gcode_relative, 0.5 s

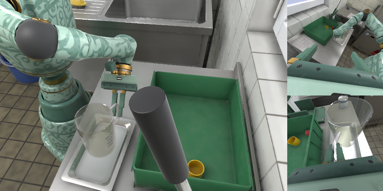R 462 -366 117, 3 -77 -63, -100 -7 4, 9. L 378 72 430, 28 -79 -54, -93 -36 4, 110. Camera 643 -812 688, -14 68 -72, 98 18 -2

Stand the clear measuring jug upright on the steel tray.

T1 G91 G1 X-0.4 Y0.7 Z-6.5 A0.0 B0.0 C0.0 S0.2
